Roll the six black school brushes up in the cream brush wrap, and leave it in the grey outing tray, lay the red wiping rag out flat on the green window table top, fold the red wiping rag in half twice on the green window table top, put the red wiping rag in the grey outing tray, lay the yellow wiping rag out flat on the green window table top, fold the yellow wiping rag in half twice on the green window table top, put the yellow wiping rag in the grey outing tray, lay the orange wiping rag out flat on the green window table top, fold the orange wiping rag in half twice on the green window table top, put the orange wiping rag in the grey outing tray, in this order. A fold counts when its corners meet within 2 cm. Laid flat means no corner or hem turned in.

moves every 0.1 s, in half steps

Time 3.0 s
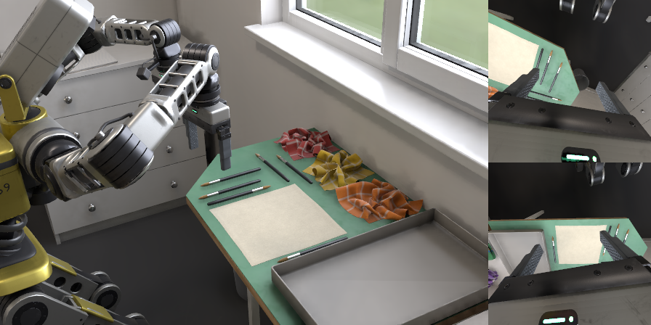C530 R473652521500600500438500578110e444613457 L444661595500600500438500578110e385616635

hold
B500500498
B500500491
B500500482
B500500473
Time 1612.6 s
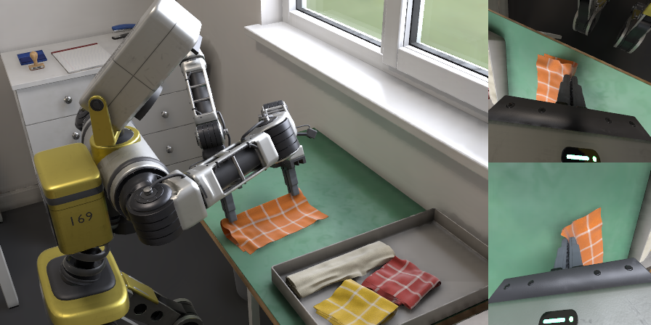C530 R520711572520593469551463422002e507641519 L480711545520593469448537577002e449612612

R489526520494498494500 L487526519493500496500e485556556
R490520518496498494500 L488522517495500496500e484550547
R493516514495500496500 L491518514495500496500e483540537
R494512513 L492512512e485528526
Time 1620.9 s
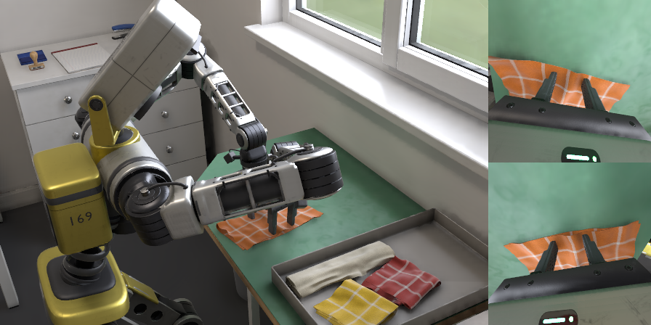C530 R511718545494599508420500440048e525635475 L498718562506599492580500560048e455631617

hold
R500508500500500500495 L502508501500500500495
hold
hold
hold
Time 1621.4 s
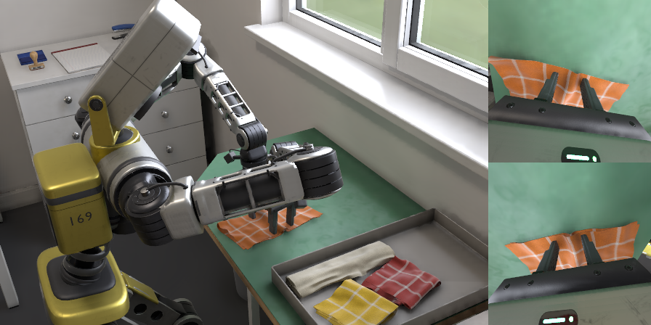C530 R511718545494599508420500440043e525635475 L498718562506599492580500560044e455631617

R501508498499500502494 L499508502500500500494
hold
hold
R501508498500500500500
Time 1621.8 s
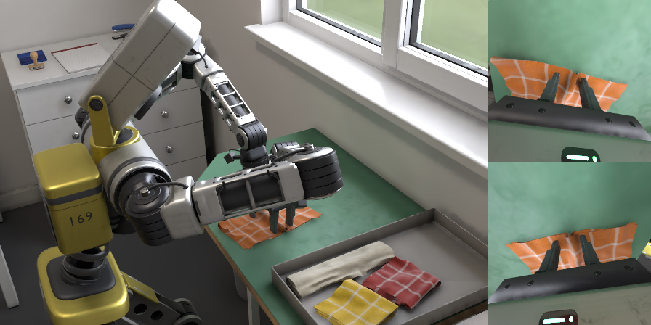C530 R511718545494599508420500440038e525635475 L498718562507599491580500560038e455631617

R501508498500500500495 L499508502500500500495
Le501496496
hold
hold
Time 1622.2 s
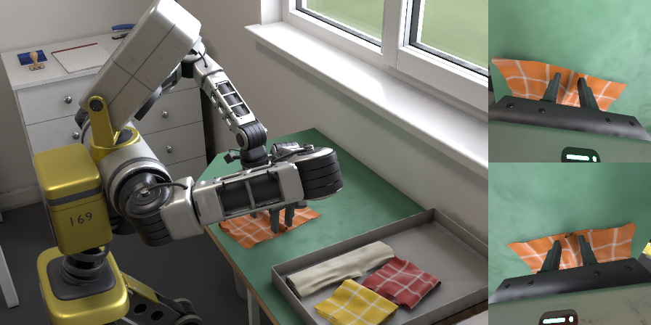C530 R511718545494599509420500440033e525635475 L498718562507599491580500560033e455630617

R501508498500500500495 L499508502499500502494
hold
hold
hold
R501508498499500502494 L499508502500500500495
